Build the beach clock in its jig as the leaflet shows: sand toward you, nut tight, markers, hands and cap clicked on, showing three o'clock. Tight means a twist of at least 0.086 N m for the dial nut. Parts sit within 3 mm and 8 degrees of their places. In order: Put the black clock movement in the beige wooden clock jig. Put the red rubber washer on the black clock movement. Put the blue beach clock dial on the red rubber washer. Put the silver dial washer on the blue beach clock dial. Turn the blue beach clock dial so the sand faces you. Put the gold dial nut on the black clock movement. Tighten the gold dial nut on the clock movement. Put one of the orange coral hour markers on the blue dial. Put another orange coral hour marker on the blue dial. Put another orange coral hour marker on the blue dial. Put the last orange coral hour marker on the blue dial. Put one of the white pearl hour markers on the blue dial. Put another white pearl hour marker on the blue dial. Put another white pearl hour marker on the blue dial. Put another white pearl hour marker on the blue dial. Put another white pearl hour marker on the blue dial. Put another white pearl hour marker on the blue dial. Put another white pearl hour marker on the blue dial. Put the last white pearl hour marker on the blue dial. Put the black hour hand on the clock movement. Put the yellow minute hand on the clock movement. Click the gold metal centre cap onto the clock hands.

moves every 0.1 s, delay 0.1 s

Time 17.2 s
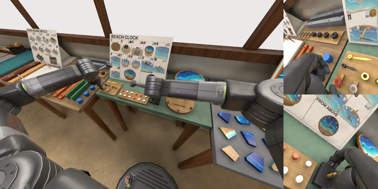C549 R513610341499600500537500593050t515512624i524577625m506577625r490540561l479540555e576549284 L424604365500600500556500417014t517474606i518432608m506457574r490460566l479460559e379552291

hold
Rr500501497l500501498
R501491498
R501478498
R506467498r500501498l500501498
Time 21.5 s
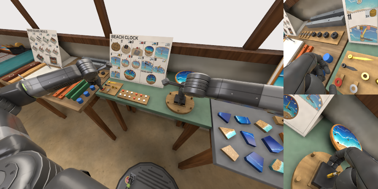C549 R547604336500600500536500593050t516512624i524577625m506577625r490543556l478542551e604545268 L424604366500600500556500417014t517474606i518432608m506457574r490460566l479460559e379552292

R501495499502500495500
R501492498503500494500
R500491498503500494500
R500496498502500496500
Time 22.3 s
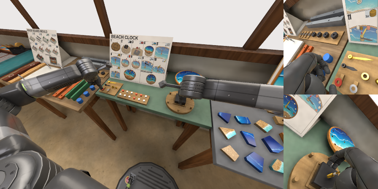C549 R547603335508600504536493593050t515512624i524577625m506577626r490543556l478542551e602543269 L424604365500600500556500417014t517474606i518432608m506457574r490460566l479460559e379552291

R498499497
R498499498t500528495m500487496
R498499498
R499499499499500502500
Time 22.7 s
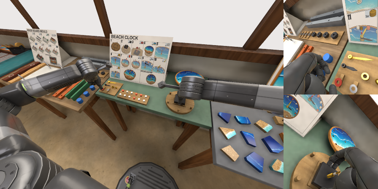C549 R547603335508600504536493593050t515512624i524577625m506577626r490543556l478542551e602543270 L424604365500600500556500417014t517474606i518432608m506457574r490460566l479460559e379552291

R501500499498500504500
R503501500498500505500
R503501500498500505500
R503501499498500504500
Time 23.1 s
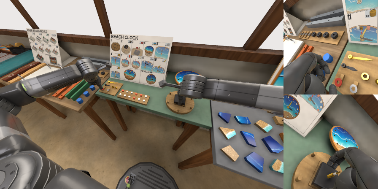C549 R547604335504600502536497593050t514512624i524577625m506577626r490543556l478542551e603544269 L424604365500600500556500417014t517474606i518432608m506457574r490460566l479460559e379552291

R502501499499500503500
R502502500
R502502500500500501500t503528495
hold
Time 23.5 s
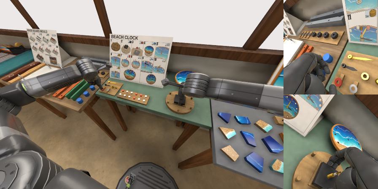C549 R547604335500600500536500593050t514512624i524577625m506577625r490543556l478542551e604545268 L424604366500600500556500417014t517474606i518432608m506457574r490460566l479460559e379552291

R502502499
hold
hold
hold
R501498499501500497500
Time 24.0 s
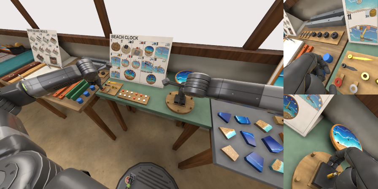C549 R547604336499600500536500593050t515512624i524577625m506577625r490543556l478542551e605545268 L424604366500600500556500417014t517474606i518432608m506457574r490460566l479460559e379552292

R501495499502500494500
R501492499503500493500
R501492499503500494500
R500496498
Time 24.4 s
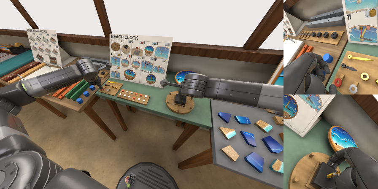C549 R548602336507600503536494593050t515512624i524577625m506577625r490543556l478542551e603543269 L424604365500600500556500417014t517474606i518432608m506457574r490460566l479460559e379552291

R500500498
R499502498
hold
R497499498
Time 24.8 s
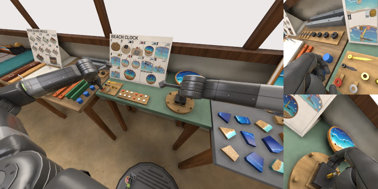C549 R547603335508600504535493593050t515512624i524577625m506577625r490543556l478542551e602543269 L424604365500600500556500417014t517474606i518432608m506457574r490460566l479460559e379552291

R497498498
R497499497
R498499497
R500500498499500502500
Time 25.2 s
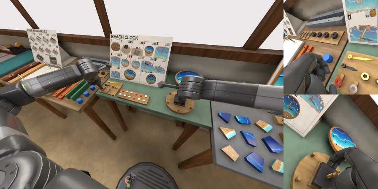C549 R546603335508600504536493593050t515512624i524577625m506577625r490543556l478542551e602543270 L424604365500600500556500417014t517474606i518432608m506457574r490460566l479460559e379552291

R501500499498500504500
R503501500498500505500
R502501500498500505500
R503502500498500504500
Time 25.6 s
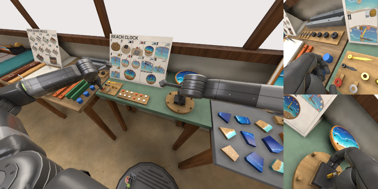C549 R546604335503600501536498593050t515512624i524577625m506577625r490543556l478542551e603544269 L424604365500600500556500417014t517474606i518432608m506457574r490460566l479460559e379552291

R503502500499500503500
R503502500
R503502500
hold
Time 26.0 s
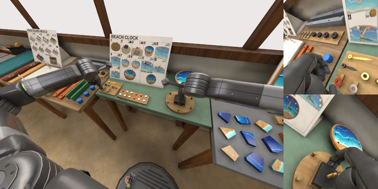C549 R547604336500600500536500593050t515511624i524577625m506577625r490543556l478542551e604545268 L424604366500600500556500417014t517474606i518432608m506457574r490460566l479460559e379552292

hold
hold
R502499499501500498500
R502496499502500495500
R501494499503500493500
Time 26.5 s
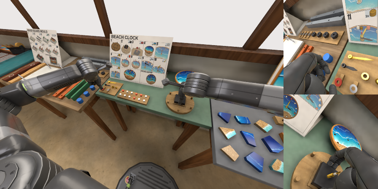C549 R548604336502600501536498593050t515512624i524577625m506577625r490543556l478542551e604545268 L424604366500600500556500417014t517474606i518432608m506457574r490460566l479460559e379552292

R501493499503500494500
R500497499502500496500
R500500499t503528495
R499502498
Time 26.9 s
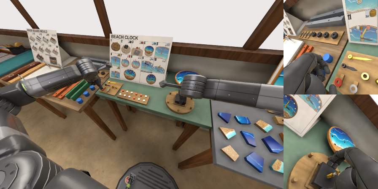C549 R548603336509600504535493593050t515512624i524577625m506577625r490543556l478542551e602543269 L424604365500600500556500417014t517474606i518432608m506457574r490460566l479460559e379552291

hold
R498500498
R498499498
R499500498499500502500
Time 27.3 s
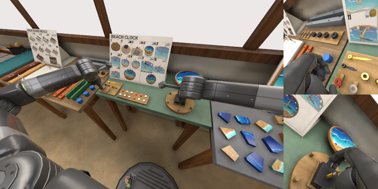C549 R547603335509600504535493593050t516511625i524577625m506577625r490543556l478542551e602544270 L424604365500600500556500417014t517474606i518432608m506457574r490460566l479460559e379552291

R500500499499500503500
R501501499498500505500
R502501499498500505500
R502501499498500505500
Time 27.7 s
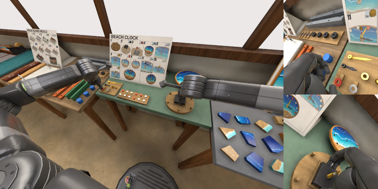C549 R547604335503600502536497593050t515512624i524577625m506577625r490543556l478542551e603545268 L424604365500600500556500417014t517474606i518432608m506457574r490460566l479460559e379552291

R502502500498500504500
R502502500
R502502499
hold
